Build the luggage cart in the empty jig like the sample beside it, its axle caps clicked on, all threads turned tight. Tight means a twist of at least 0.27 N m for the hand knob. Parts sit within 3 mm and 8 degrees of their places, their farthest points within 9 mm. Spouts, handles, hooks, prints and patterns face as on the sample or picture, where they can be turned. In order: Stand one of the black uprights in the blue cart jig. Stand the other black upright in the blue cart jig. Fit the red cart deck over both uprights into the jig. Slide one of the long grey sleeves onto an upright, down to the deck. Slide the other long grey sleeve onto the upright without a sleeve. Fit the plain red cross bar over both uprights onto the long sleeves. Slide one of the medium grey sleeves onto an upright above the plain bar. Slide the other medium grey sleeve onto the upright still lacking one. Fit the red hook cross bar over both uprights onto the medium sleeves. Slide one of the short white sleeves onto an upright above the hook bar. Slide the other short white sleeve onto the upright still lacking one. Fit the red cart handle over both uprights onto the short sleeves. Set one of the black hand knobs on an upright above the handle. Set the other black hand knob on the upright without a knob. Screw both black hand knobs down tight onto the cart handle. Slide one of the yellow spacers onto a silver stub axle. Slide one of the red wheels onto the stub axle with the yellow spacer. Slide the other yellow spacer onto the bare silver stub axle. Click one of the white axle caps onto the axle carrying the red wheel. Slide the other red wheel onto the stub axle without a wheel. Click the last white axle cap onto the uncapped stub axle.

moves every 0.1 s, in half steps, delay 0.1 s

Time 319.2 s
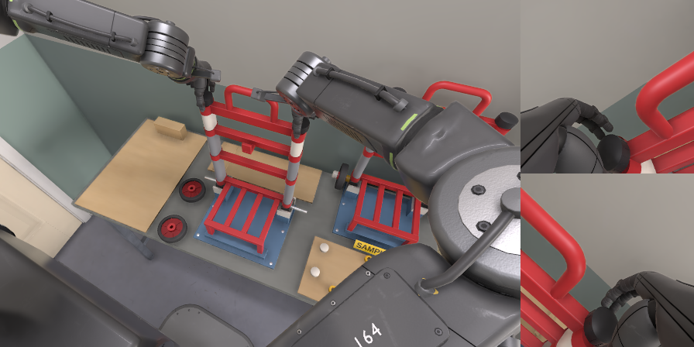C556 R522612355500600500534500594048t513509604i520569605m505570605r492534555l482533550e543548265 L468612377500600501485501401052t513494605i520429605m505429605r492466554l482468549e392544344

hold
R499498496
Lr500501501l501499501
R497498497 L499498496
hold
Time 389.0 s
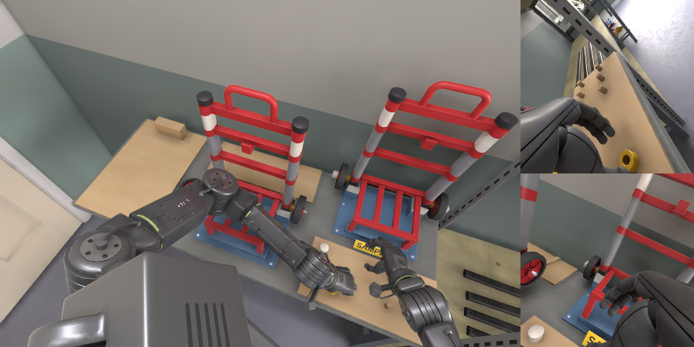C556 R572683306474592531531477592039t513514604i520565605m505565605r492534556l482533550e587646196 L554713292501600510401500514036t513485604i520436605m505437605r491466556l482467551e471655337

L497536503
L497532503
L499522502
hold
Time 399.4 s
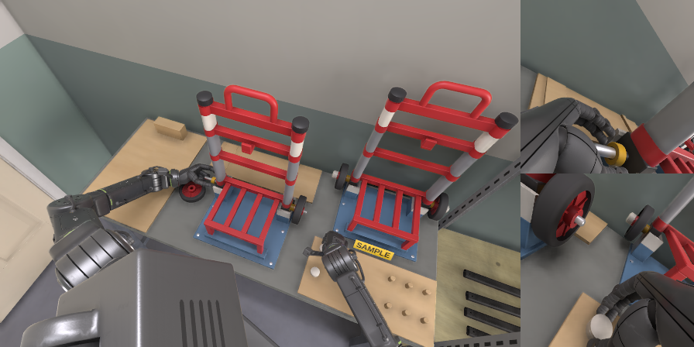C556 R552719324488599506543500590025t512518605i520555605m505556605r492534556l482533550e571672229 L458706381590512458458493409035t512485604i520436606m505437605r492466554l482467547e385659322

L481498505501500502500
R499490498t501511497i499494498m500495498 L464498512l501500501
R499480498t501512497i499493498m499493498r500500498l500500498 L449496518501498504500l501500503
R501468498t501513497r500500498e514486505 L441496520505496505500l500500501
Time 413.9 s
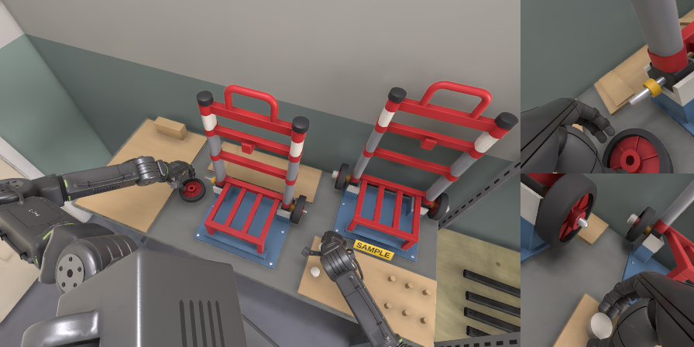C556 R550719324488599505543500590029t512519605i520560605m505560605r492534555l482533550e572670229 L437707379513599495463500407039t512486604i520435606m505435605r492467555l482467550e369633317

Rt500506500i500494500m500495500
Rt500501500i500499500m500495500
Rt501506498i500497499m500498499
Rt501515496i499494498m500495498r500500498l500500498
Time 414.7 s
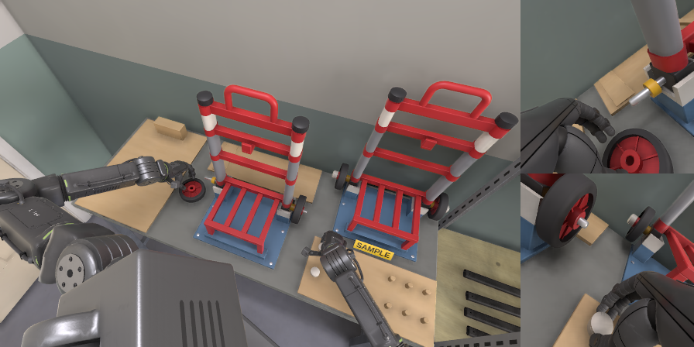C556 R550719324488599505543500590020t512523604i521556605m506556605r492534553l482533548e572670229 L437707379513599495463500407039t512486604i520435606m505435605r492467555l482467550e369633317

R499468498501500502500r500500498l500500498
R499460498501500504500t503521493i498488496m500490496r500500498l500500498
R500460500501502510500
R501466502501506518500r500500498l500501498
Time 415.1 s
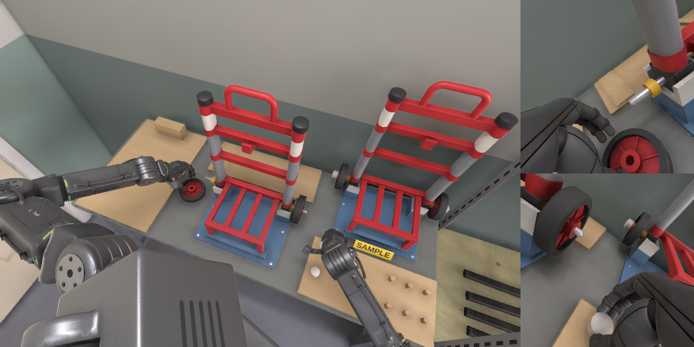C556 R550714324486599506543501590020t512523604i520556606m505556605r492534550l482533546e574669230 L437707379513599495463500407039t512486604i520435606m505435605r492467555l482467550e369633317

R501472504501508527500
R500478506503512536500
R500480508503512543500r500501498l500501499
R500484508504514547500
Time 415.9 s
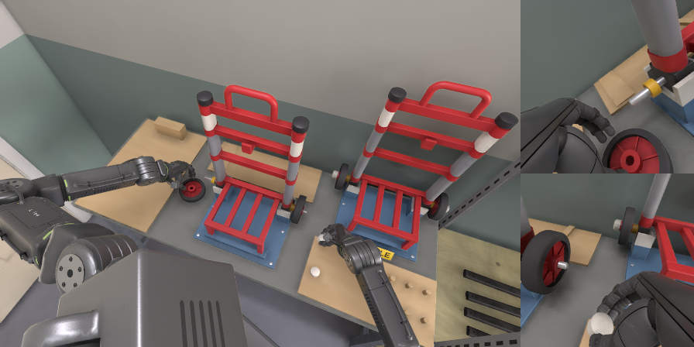C556 R549707328446583513551520584020t512523604i520556605m505556605r492535547l482535543e574669227 L437707379513599495463500407039t512486604i520435606m505435605r492467555l482467550e369633317

R501494510504514548500
R501494510504516548500
R501496510506516548500e493510496
R501498512507516550500
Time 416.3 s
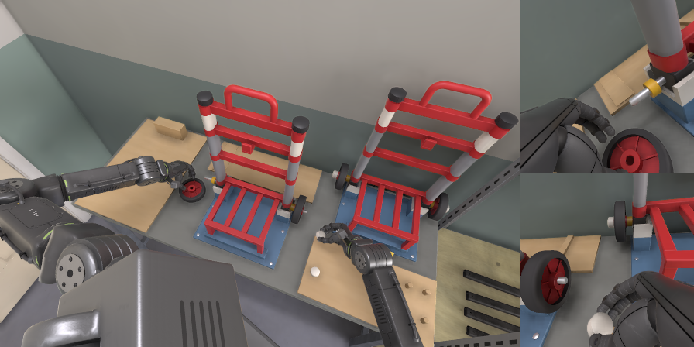C556 R548706330427566520550532580020t512523604i520556605m505556605r491535547l481535543e573671226 L437707379513599495463500407039t512486604i520435606m505435605r492467555l482467550e369633317

R501500512507516550500
R500500515507516550500
R500502516506516548500
R499502519506516548500
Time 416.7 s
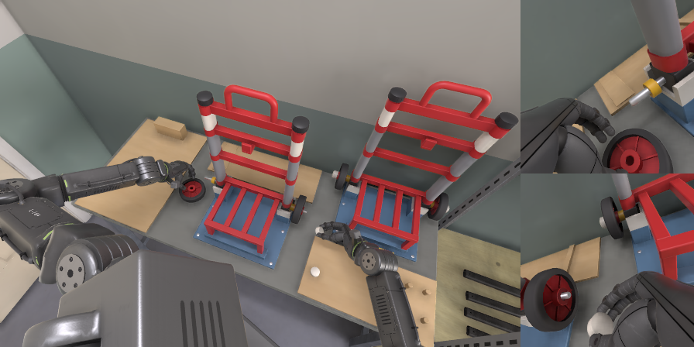C556 R548705333414543529547543577020t512523604i520556605m505556605r491535547l481535543e570673226 L437707379513599495463500407039t512486604i520435606m505435605r492467555l482467550e369633317

R499504521504516548500
R498506525504514548500
R499506529504514548500
R500508531506514548500
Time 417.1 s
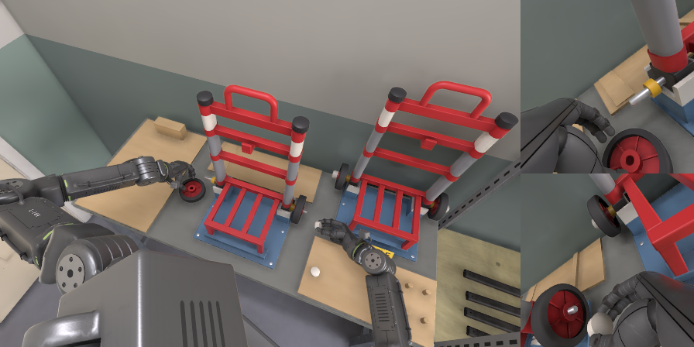C556 R547705337409518537540553575020t512523604i520556605m505556605r491535547l481535543e565677230 L437707379513599495463500407039t512486604i520435606m505435605r492467555l482467550e369633317

R498508532506514546500
R496510530504512540500
R493506529504510532500
R488504524502508524500
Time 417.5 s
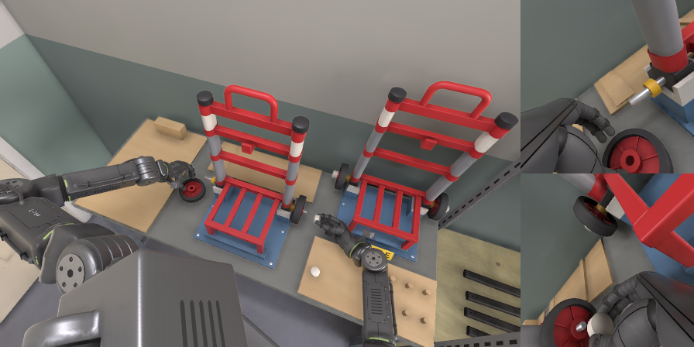C556 R547706343410495543532559574020t512523604i520556605m505556605r491535547l481535543e558681235 L437707379513599495463500407039t512486604i520435606m505435605r492467555l482467550e369633317

R482502519502506516500
R477502514
R476500510501500504500
R485498504501500502500
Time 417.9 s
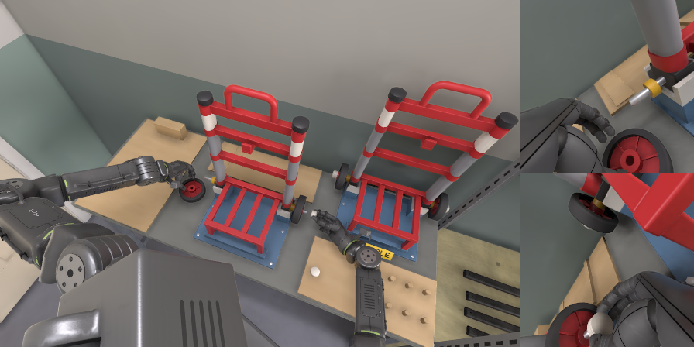C556 R544706346411488545529561574020t512523604i520556605m505556605r491535547l481535543e555682238 L437707379513599495463500407039t512486604i520435606m505435605r492467555l482467550e369633317

hold
R498498499
hold
hold
R494500500503504505500t505530487i498483494m500485493r500501501
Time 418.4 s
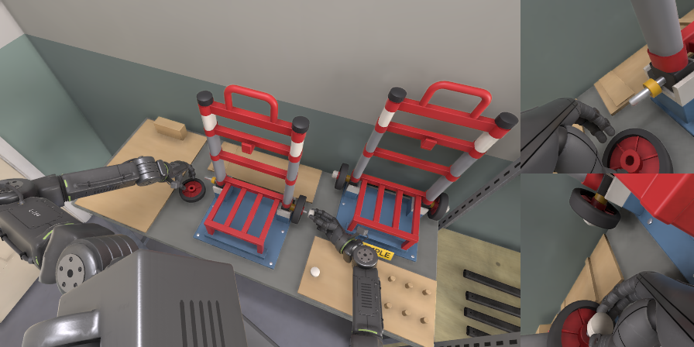C556 R543706346411488545529561574020t512523604i520556605m505556605r491535547l481535543e554682238 L437707379513599495463500407039t512486604i520435606m505435605r492467555l482467550e369633317

R488500501505508511500t506537481i497479492m499481491
R484500502t506538480i497479491r500501500
R485498504t506538480i497478491m500480490
R485498504
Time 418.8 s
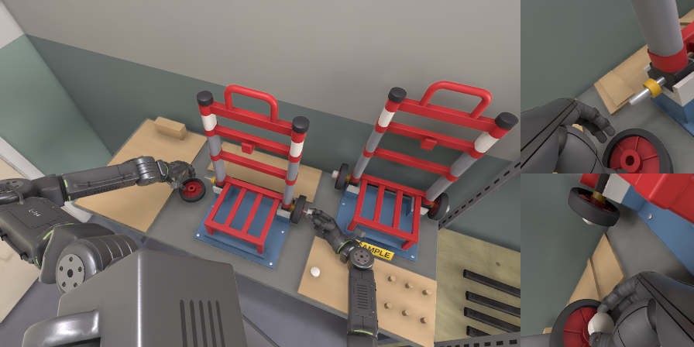C556 R541706347414483547529561574018t513524604i520556605m502554605r491536547l481535542e552683238 L437707379513599495463500407039t512486604i520435606m505435605r492467555l482467550e369633317

R483500505 L501498498
R479496508
R473496509
R471496510t510534483i494482492m495480490
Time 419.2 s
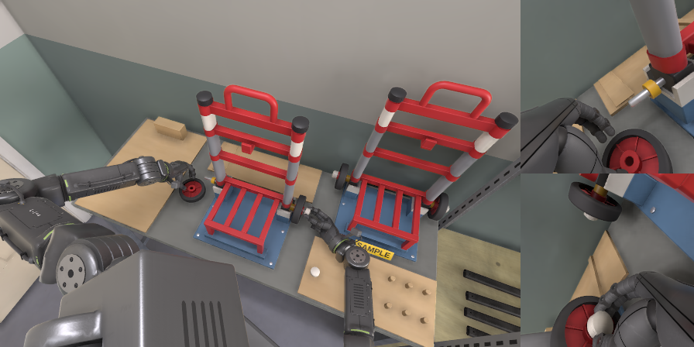C556 R539707348414483548529561574017t509525604i523553605m509556605r491536547l481535542e551684238 L437707379513599495463500407039t512486604i520435606m505435605r492467555l482467550e369633317

R468498511t511529488i494485494m495483493
R464498512t512532485i494483493m495481492
R462498512t509536482m496483493
Rt507538479i497481492m498483492
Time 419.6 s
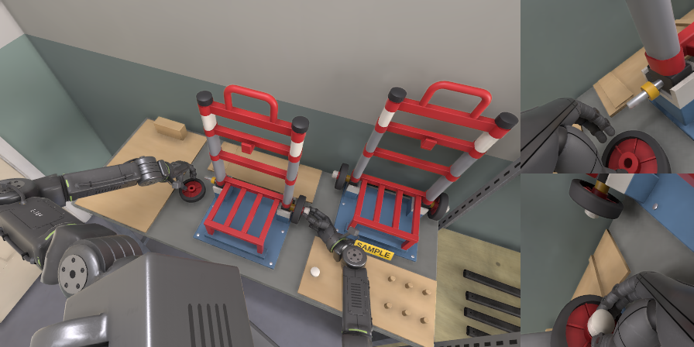C556 R537707349414483548529561574017t511524604i520554605m506553603r491536547l481535542e550684239 L438707379513599495463500407039t512486604i520435606m505435605r492467555l482467550e369633317

R465494509t506538479
Rm500485494
Rm500486496
hold
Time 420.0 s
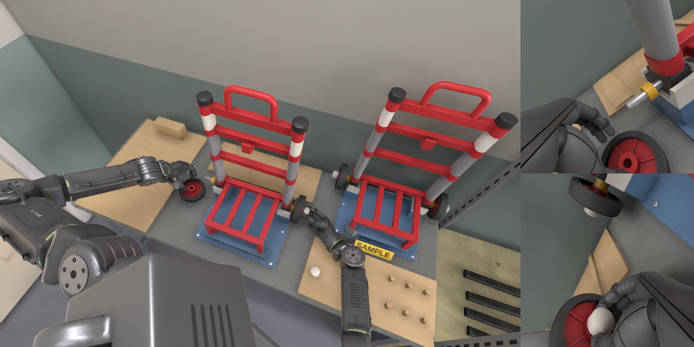C556 R537707349414483549530561574016t511524604i523554605m506551601r491536547l481535542e549684239 L438707379513599495463500407039t512486604i520435606m505435605r492467555l482467550e369633316

hold
R475494507
R483496505
R488496501
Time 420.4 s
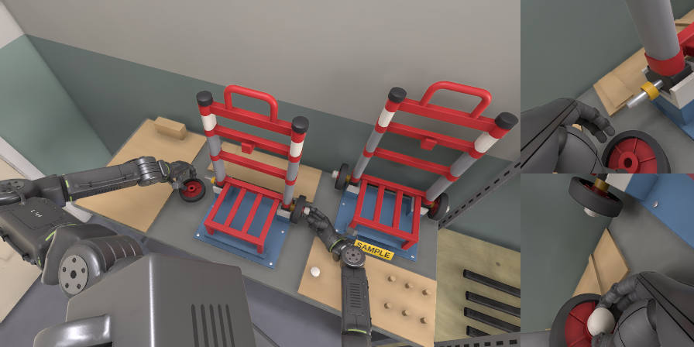C556 R537707349414483549529561574015t510524604i523554605m504551601r491536547l481535542e549684239 L438707379513599495463500407039t512486604i520435606m505435605r492467555l482467550e369633316

R494498500
R496498499
R498498499
R499498498
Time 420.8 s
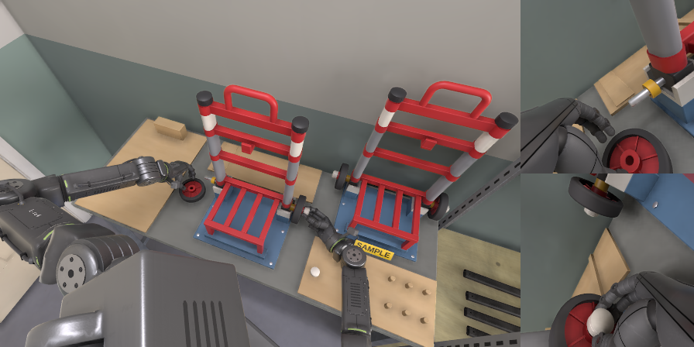C556 R537707349414483548529561574015t510525604i523554605m504551602r491536547l481535542e550684239 L437707379513599495463500407039t512486604i520435606m505435605r492467555l482467550e368633316

R499498498
R499498498
Rt509537480m500485493
hold
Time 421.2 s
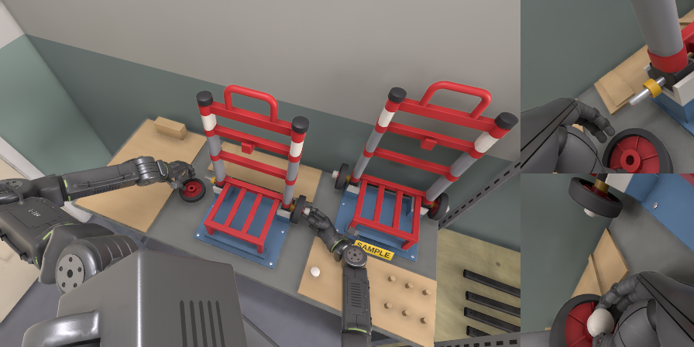C556 R537707349414483548529561574015t509525604i523554605m504552603r491536547l481535542e550684239 L437707379513599495463500407039t512486604i520435606m505435605r492467555l482467550e369633317

hold
hold
R499496496t505524491i496489497m500490496
R501494496499498496500t501504499i499498499m500498499
R501492496498496494500t500499500i500501500m500501500
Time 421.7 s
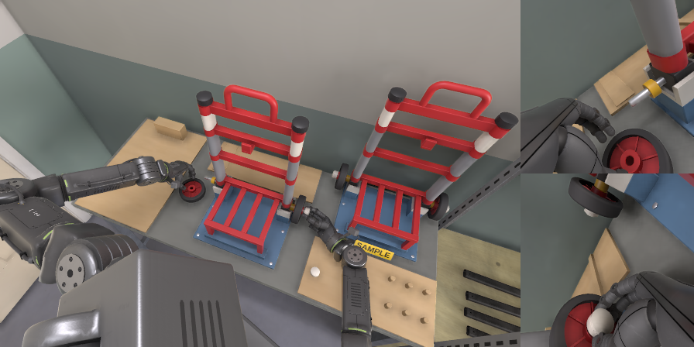C556 R537707349414483548529561574016t510524604i523554605m505552603r491536547l481535542e550684239 L437707379513599495463500407039t512486604i520435606m505435605r492467555l482467550e369633317

R501492496498492492500t499499500m500501500
R501490496497486490500t500498500i501501500m500501500
R501490498497480490500t500498500i500501500m500501500
R504492499498474492500t500497500i500503500m500502500
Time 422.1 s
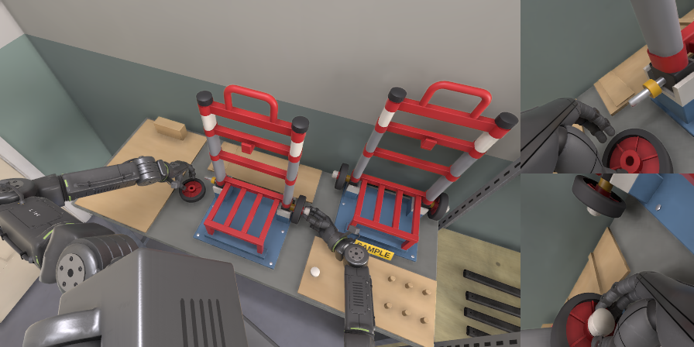C556 R537706348411487544528561575022t509522604i523557605m505556604r491536547l481535542e553682240 L437707379513599495463500407039t512486604i520435606m505435605r492467555l482467550e369633317

R504496501499472496500i500503499m500501499
R504498501502470499500
R504498501505472503500i500499500
R504498501505480503500
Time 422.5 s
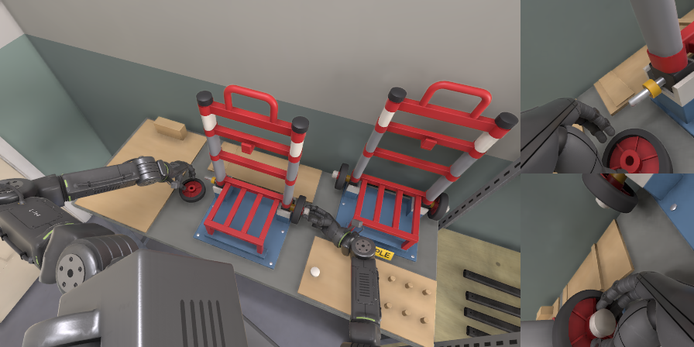C556 R538706348406490531519561577027t509520604i523560604m505558604r491536547l481535542e554679246 L437707379513599495463500407039t512486604i520435606m505435605r492467555l482467550e369633317

R502498499502488501500m500499499
hold
Rm500498500
hold
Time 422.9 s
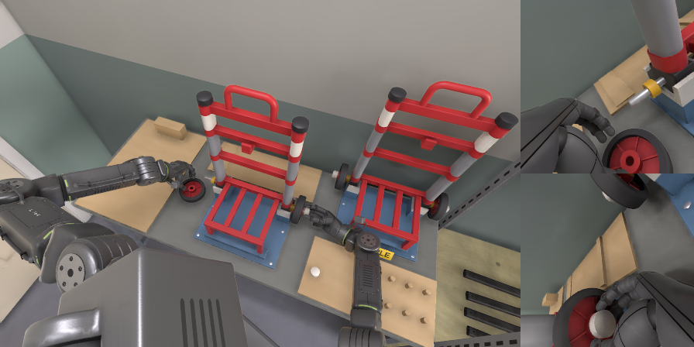C556 R538706348403488522511559580026t509520604i523558605m505558603r491536547l481535542e554676251 L437707379513599495463500407039t512486604i520435606m505435605r492467555l482467550e369633317

hold
hold
Rm500498500
hold
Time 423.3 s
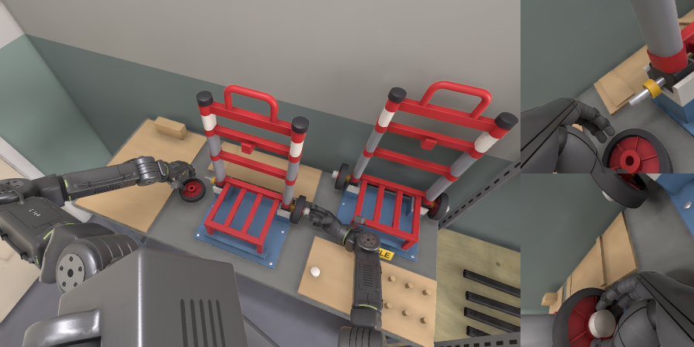C556 R538706348403488522511559580026t509520604i523558605m505558604r491536547l481535542e554676251 L437707379513599495463500407039t512486604i520435606m505435605r492467555l482467550e369633317

R502500499499504498500
R502500501m500498499
R502502506499506496500
R502502506498508494500
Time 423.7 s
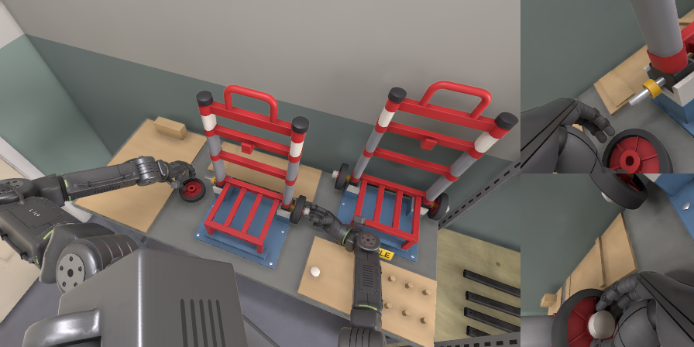C556 R538706349403489524513560579025t509520604i523558605m505557603r491536547l481535542e554676251 L437707379513599495463500407039t512486604i520435606m505435605r492467555l482467550e369633317

R503502503496512493500m500501500
R503500497495518489500m500500501e516510465
R503496495494522485500t501501499m500499500
R502496493493526481500t501502499
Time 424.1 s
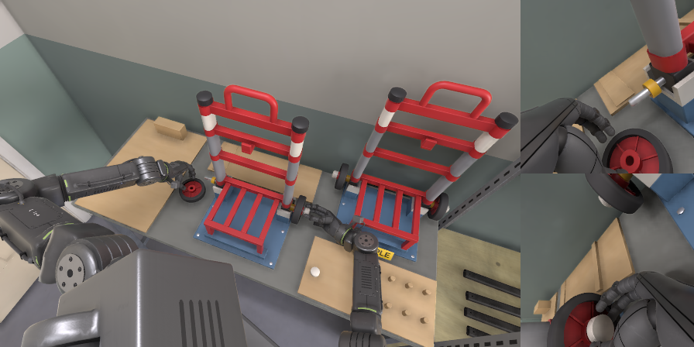C556 R539707350405494531521561577028t509517604i523558605m505557604r491536547l481535542e556678246 L437707379513599495463500407039t512486604i520435606m505435605r492467555l482467550e369633317

R502496491491530480500t501503499m500499500
R502494491490532478500
R501494489492532477500t501504499
R501492489492532477500t501504499
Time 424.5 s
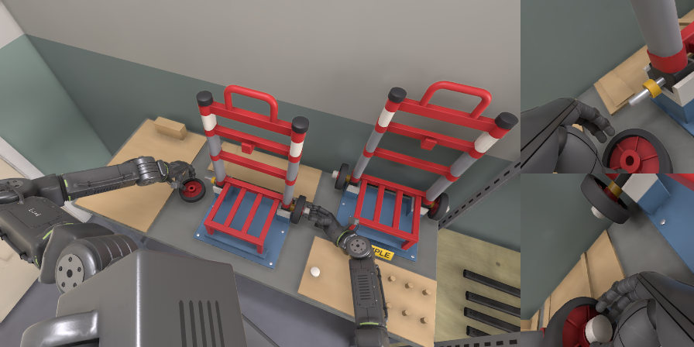C556 R539707349410506544538561570028t509517603i523558605m505555604r491536547l481535542e559678240 L437707379513599495463500407039t512486604i520435606m505435605r492467555l482467550e369633317

R499492490492532477500t501504499
R498492492492532479500t501505499
R498492492492530479500
R500494494493528481500t502503500i499500500m501503501r500498504l500499503
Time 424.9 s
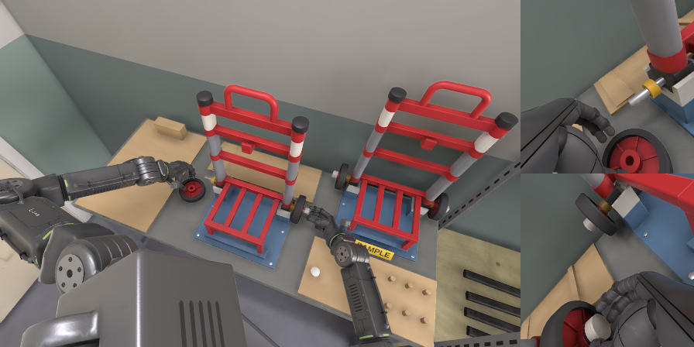C556 R540706348422520559559558557025t510519603i523558605m505555604r491536547l481535542e561679233 L437707379513599495463500407039t512486604i520435606m505435605r492467555l482467550e369633317

R502494493494524485500t503503501i497498500m500501501r500497508l501498507
R503496495497518488500t503506500i497496499m500498500r500498505l501499505
R503498497498512492500t501500502i498501501m500502501r500499505l501499505
Rt501499501i499503501r500500502l500500501
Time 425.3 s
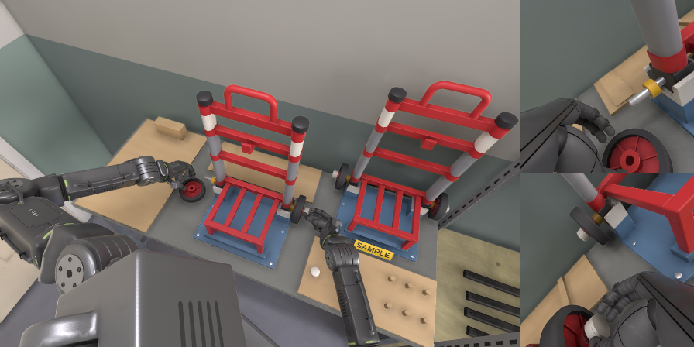C556 R540706348432529568570554547022t512521604i520556605m505556604r491534553l482533548e556683231 L437707379513599495463500407039t512486604i520435606m505435605r492467555l482467550e369633317

Rl500500501
Ri500501500l500500501
hold
R499498498i500497500m500498500
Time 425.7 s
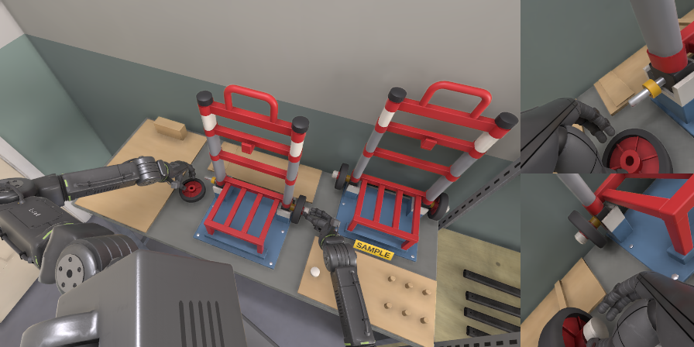C556 R540706348434530569571553546028t513518605i520559606m505559605r491534555l482533550e555683231 L437707379513599495463500407039t512486604i520435606m505435605r492467555l482467550e369633317

Ri500494500m500495500
Rt500501500m500495500
Rt500505499i500499499m500499499l500500499
Rt500509499i500499499m500500499r500500498l500500498
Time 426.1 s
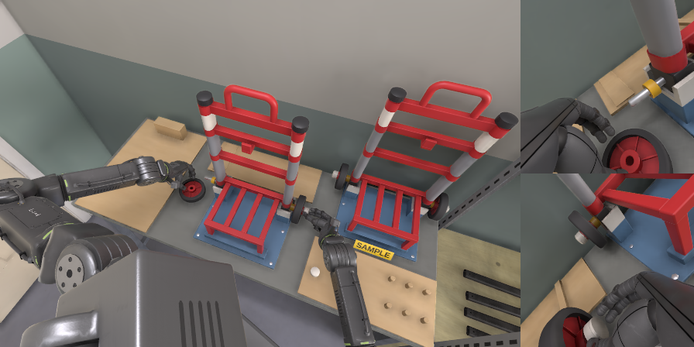C556 R540706348434530569571553546023t513518605i520554606m505554605r491534555l482533550e555683231 L437707379513599495463500407039t512486604i520435606m505435605r492467555l482467550e369633317

Rt500509498m500500499l501500498
R499500498t501509498i500498499m500498499r500500497l501500498
Rl501500498
Rm500499500r500500498
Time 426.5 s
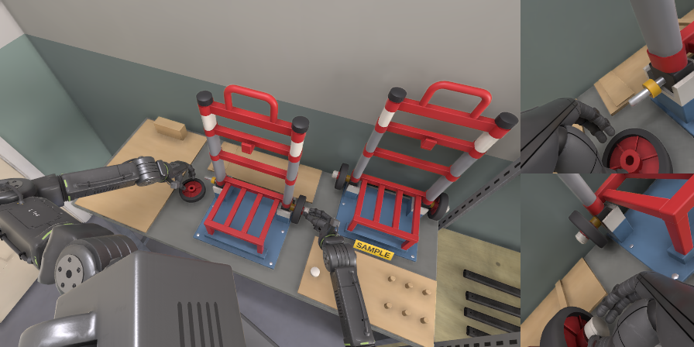C556 R540706348434530569571553546020t513521604i520553605m505554604r491534553l482533548e555683231 L437707379513599495463500407039t512486604i520435606m505435605r492467555l482467550e369633317

Rt500507499r500501498l500501498
hold
R499498496
R497496495
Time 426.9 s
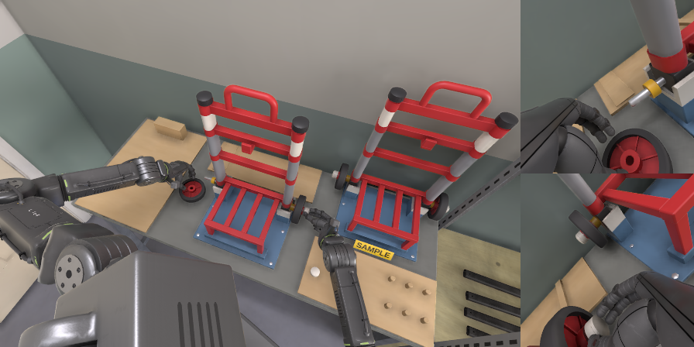C556 R540706348434529569571553546019t513522604i520552604m505553604r491534551l482534546e555683231 L437707379513599495463500407039t512486604i520435606m505435605r492467555l482467550e369633317

R496496491501496502500
R495494489503490505500i499498500m500497499
R497494488505484511500
R499494490507478517500i499496500m500495499
